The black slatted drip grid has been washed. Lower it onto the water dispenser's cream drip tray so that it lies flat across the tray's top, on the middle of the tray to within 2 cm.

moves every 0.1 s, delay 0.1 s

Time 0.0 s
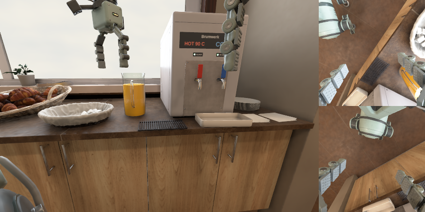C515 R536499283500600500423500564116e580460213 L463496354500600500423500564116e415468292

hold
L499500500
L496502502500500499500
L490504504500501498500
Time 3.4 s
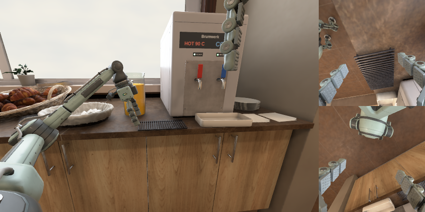C515 R536499283500600500423500564116e580460213 L477554387534594503490500600116e409545334

L506513504e500501500
L503512503
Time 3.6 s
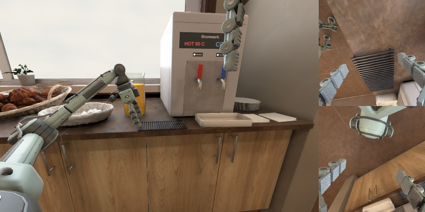C515 R536499283500600500423500564116e580460213 L479557388534594503491500600116e409546334

L501509501
L500506500
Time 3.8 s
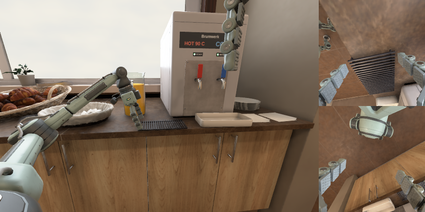C515 R536499283500600500423500564116e580460213 L480560388534594503491500600116e408546333

hold
hold
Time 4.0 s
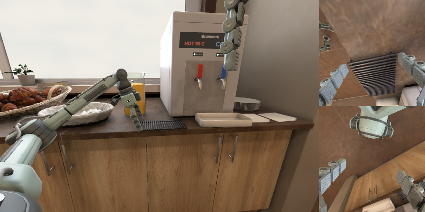C515 R536499283500600500423500564116e580460213 L480561388534594503491500600116e408546333

L500500500500500500477
hold
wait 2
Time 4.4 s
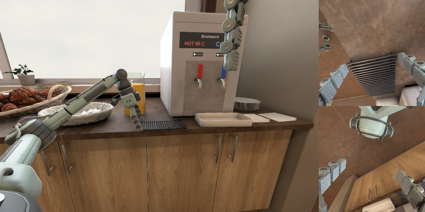C515 R536499283500600500423500564116e580460213 L480561388534594503491500600116e408546333

hold
hold
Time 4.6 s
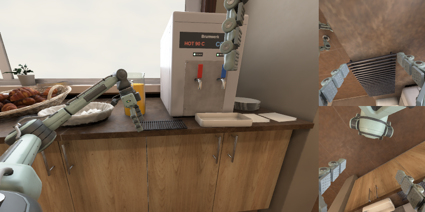C515 R536499283500600500423500564116e580460213 L480561388534594503491500600110e408546333

L500500500
hold
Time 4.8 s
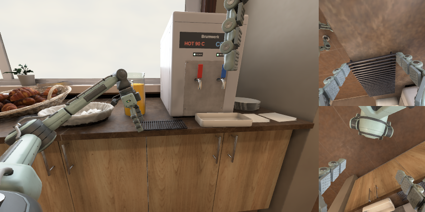C515 R536499283500600500423500564116e580460213 L480561388534594503491500600109e408546333

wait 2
L500494498
L500486496500499500500
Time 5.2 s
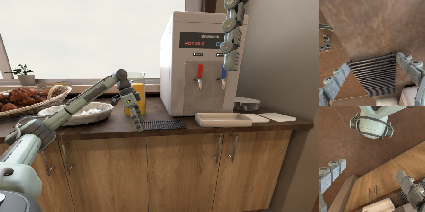C515 R536499283500600500423500564116e580460213 L479561388534594503491500600109e408546333

L500477496500497500500
L503472497500496500500e509495507
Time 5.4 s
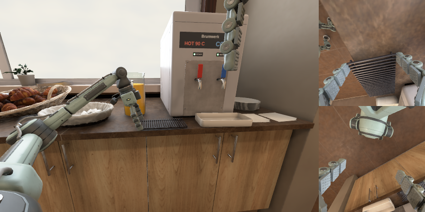C515 R536499283500600500423500564116e580460213 L480558388534594503490500600109e409545334

L516474500500495499500e518493513
L531480502500495499500e524492516
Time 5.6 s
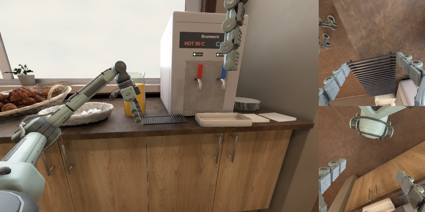C515 R536499283500600500423500564116e580460213 L481550387534594505486500599109e414544337

L542490504500497500500e528490517
L546496505e527489515
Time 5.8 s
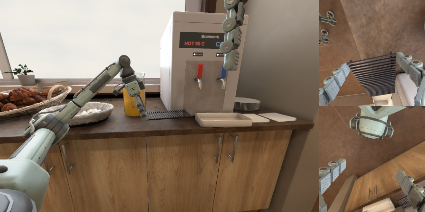C515 R536499283500600500423500564116e580460213 L489546388533594506482500598109e420541341

L543500504e527494513
L536500503e523497510
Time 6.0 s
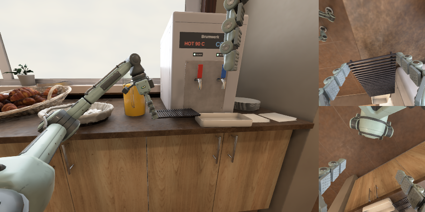C515 R536499283500600500423500564116e580460213 L499546389533594506482500598109e427540344

L527500502e515496506
L517500502e507494503
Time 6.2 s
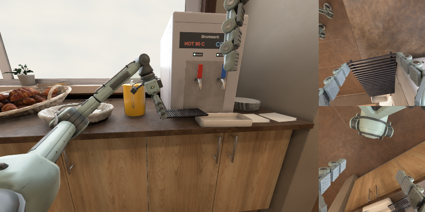C515 R536499283500600500423500564116e580460213 L507546389533594506482500598109e431539346

L508500501
hold
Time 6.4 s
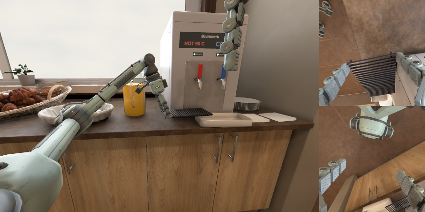C515 R536499283500600500423500564116e580460213 L510546389533594506482500598109e432537346

hold
hold
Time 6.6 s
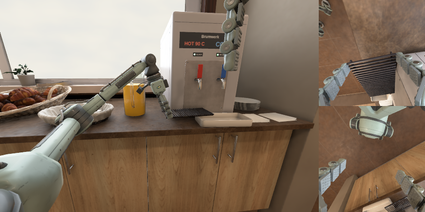C515 R536499283500600500423500564116e580460213 L510546389534594506482500598109e432538346

L506500500
L514501500
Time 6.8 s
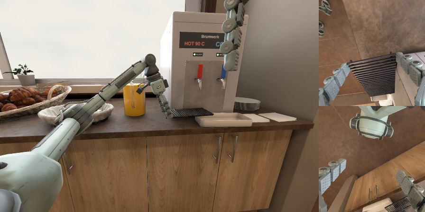C515 R536499283500600500423500564116e580460213 L511546389534594506482500598109e433538346

L524501500
L532501500
